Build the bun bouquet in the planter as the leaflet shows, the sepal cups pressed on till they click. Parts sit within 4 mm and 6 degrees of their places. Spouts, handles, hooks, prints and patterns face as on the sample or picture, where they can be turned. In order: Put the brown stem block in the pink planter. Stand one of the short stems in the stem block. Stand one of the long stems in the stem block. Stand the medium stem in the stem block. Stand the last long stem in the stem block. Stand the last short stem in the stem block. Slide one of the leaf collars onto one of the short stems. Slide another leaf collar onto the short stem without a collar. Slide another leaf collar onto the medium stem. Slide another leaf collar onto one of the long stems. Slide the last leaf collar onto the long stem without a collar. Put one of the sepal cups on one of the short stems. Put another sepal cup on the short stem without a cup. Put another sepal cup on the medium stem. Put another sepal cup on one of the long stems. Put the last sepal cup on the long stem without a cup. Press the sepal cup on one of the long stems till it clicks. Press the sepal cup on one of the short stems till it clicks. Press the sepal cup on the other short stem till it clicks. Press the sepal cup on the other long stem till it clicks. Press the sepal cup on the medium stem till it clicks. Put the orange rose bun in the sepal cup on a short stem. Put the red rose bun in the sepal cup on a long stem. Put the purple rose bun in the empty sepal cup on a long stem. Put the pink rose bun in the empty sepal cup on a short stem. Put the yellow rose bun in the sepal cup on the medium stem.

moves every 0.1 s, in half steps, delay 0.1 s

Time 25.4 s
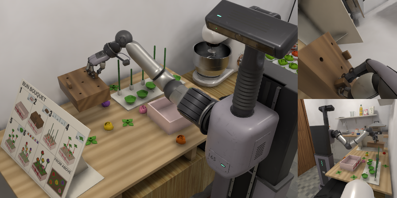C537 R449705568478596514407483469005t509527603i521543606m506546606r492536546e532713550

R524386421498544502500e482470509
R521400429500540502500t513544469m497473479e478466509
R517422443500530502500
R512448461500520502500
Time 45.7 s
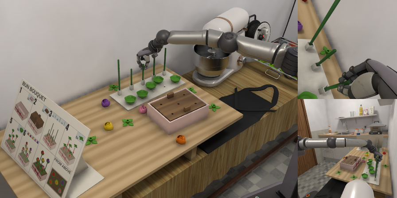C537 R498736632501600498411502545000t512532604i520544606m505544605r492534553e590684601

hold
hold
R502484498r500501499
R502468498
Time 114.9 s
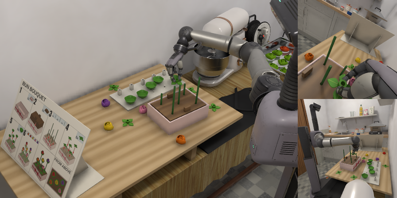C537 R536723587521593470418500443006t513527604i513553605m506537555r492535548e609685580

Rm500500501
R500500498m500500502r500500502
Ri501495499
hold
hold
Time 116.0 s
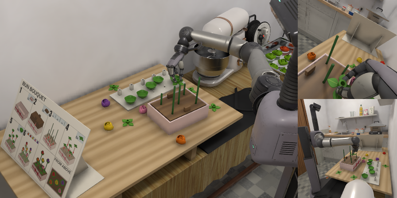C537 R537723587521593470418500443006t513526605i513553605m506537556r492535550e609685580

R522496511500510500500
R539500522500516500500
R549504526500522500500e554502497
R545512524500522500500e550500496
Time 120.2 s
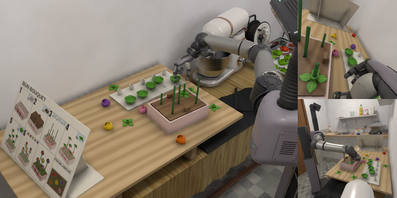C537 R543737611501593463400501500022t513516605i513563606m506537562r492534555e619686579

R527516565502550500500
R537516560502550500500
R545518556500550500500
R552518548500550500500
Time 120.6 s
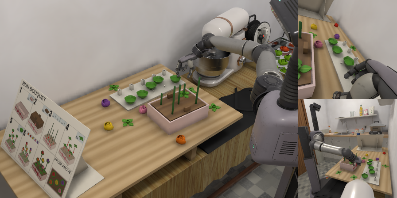C537 R548739621490593464404501528022t513516605i513563606m506537562r492534555e623687578

R556518543500550500500
R562516537502550500500
R565514531502550500500e557486483
R567514527502548500500e557482479
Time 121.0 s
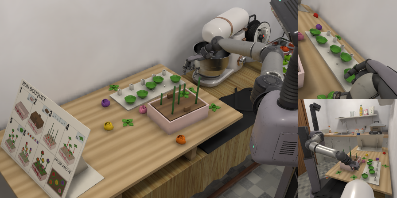C537 R557742628481593468415501553022t513516605i513563606m506537562r492534555e632686575

R563514521500546500500e547478478
R551510514500538500500
R538506510500528500500
R522502505
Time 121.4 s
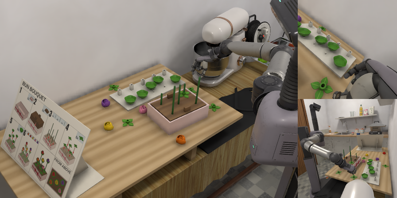C537 R566745632474593473429501570022t513516605i513563606m506537562r492534555e639683572

hold
hold
hold
hold
B500499503
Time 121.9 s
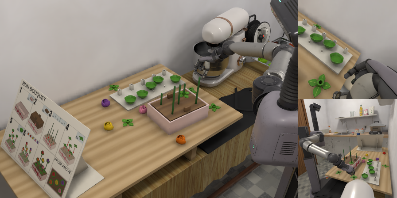C537 R567745632474593474431501573022t513516605i513563606m506537562r492534555e640682572

B498497511
B496493522
B494489534
B493485545
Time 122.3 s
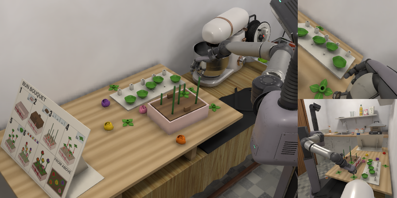C537 R559745631475593473427501568022t513516605i513563606m506537562r492534555e635682575

B492482556
B491479564
B489477570
B489475575
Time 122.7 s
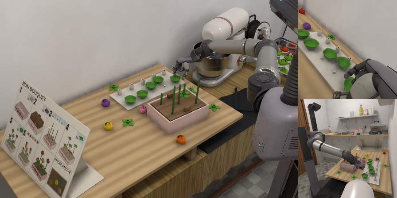C537 R535745625481593469416501554022t513516605i513563606m506537562r492534555e620682584

B489474579
B489473580
B488474580
B489475577
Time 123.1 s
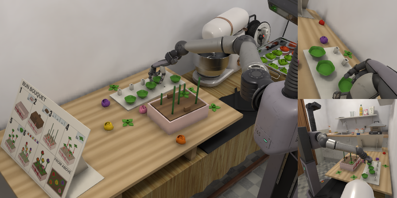C537 R506745612489593465406501533022t513516605i513563606m506537562r492534555e598682592

B489477572
B490478566
B491481559
B493484549
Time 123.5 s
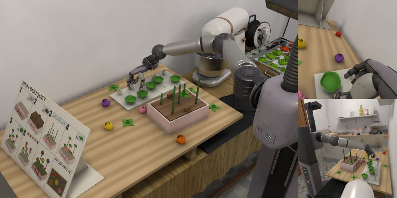C537 R485745595496593463401501514022t513516605i513563606m506537562r492534555e579682594

B494488539
R502498496 B496491527
B498495515
hold
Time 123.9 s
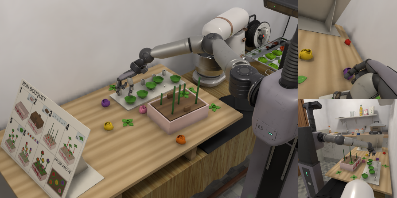C537 R476745587499593463400501505022t513516605i513563606m506537562r492534555e570682593

hold
hold
R506500506500506500500
R509502514500514500500
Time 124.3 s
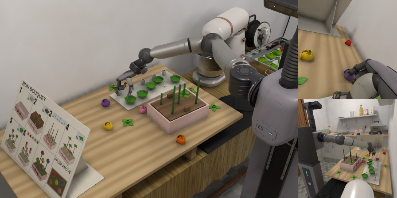C537 R476745587499593463400501505022t513516605i513563606m506537562r492534555e571682593

R519504531500526500500
R526506545500536500500
R529506557500546500500
R527508565500550500500
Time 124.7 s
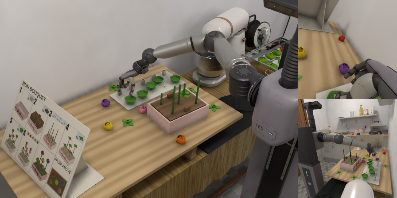C537 R480746593492593464403501523022t513516605i513563606m506537562r492534555e574678594

R521508567502552502500
R515510569502552502500
R505512568502552502500
R497512568500552500500
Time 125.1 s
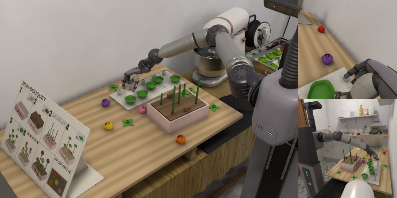C537 R482748605482593468413500549022t513516605i513563606m506537562r492534555e574671593

R485512565500552500500
R475512563500552500500
R465512558500554502500
R457512552502554502500
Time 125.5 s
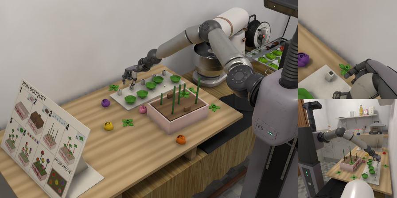C537 R478750615473593474431500572022t513516605i513563606m506537562r492534555e562665587

R452512546502552500500
R448514542500552500500
R446514536500550500500e416542448
R446514532500550500500e432554457
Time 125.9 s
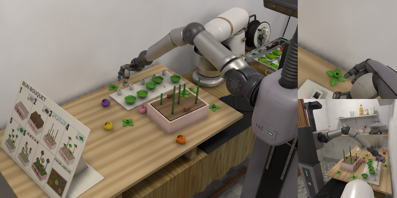C537 R469751623467593482454500589022t513516605i513563606m506537562r492534555e546666577

R455510526502542500500e451554470
R465506520502534502500
hold
hold
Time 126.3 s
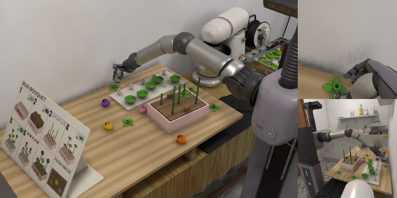C537 R463753626464593489472500596022t513516605i513563606m506537562r492534555e539673573

R500498502500504500500
hold
hold
R500498498
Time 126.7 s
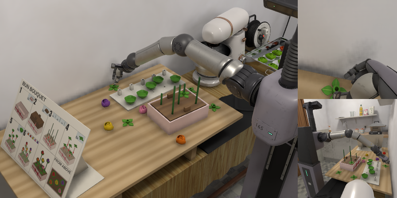C537 R462753627464593490474500597022t513516605i513563606m506537562r492534555e539674573

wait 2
R500508496502502500500t500505500i500495500
R498518496
R498530496500504500500t500505500i500494500
R498536496t500504500i500494500
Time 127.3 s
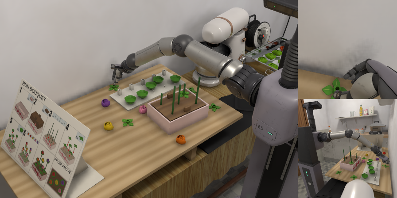C537 R462755627464593491474499597016t513520605i513559606m506537562r492534555e538676573

R500534498t500504500i500494500
R502528498t500504500i500494500
R502516500t500504500i500494500
R502508498t500504500i501494500
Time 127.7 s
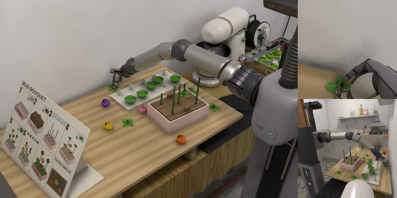C537 R462760627464593491476500597008t513524605i513552606m506537562r492534555e539681574

Rt500502499i501497499
Rt500506498i501494497m500500499r500500499
Rt500508498i501493497m500500497r500500497
Ri501493498
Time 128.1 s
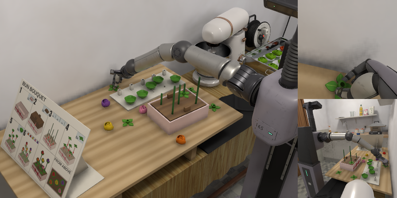C537 R462761627464593491476500597006t513525604i514550605m506537562r492534554e539682574

Rm500500497
Rm500500497r500500498
Rr500500498
hold
R502492498m500500497r500500498
R502480498502498500500
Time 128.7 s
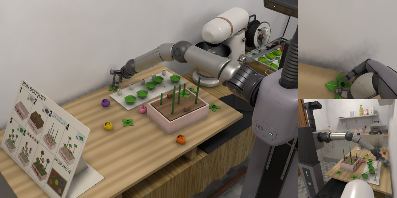C537 R462761627464593491476500597006t513525604i514550606m506537557r492534550e539682574

R502464492502492500500
R503448486502482500500t501507498r500501499
R509442474500470500500
R516440463500462500500
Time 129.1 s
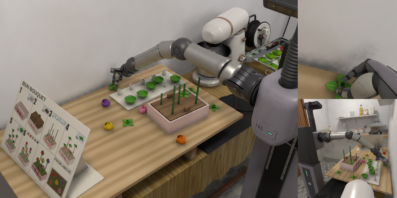C537 R462756625464593489470499595006t513525604i514550606m506537554r492535549e539674573

R522444449500456500500
R529452437500452500500
R531460427500450500500
R532466423500450500500
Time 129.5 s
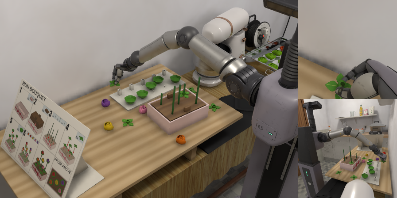C537 R465748617468593481448499586006t513525604i514550606m506537554r492535548e546663577

R532470419500450500500
R530474417500448500500
R530478415500448500500
R528482417498450500500
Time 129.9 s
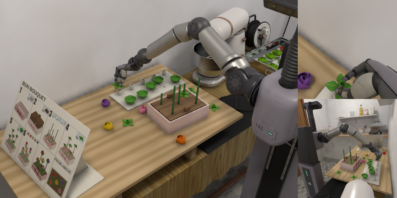C537 R470743605474593473427499568006t513525604i514550606m506537554r492535548e558659583

R526486425498456498500
R519488441498466500500
R514492459500476500500
R507494476
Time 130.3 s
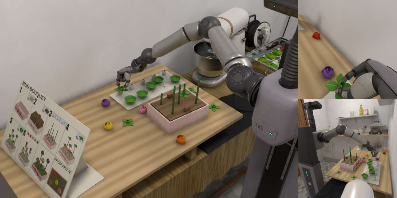C537 R474741594481593468413500549006t513525604i514550606m506537554r492535548e566662588

hold
hold
hold
hold
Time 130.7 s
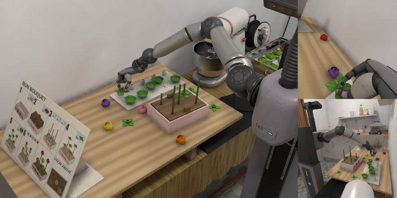C537 R475741592483593467411500546006t513525604i514550606m506537554r492535548e567662588

hold
hold
R498498498
hold
hold
R500498496
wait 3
B500501496
B499506482
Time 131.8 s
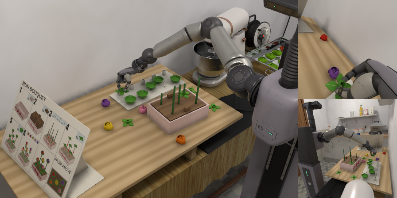C537 R475741592483593467411500546006t513525604i514550606m506537554r492535548e567662589

B498513464
Rt502507498 B497518449
B497520441
B497520442
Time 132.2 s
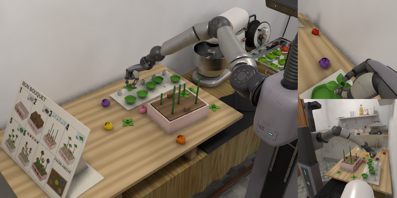C537 R490741605479593469417500556006t514525604i514550606m506537554r492535548e584662591

B498517452
B499511468
B500504486
hold
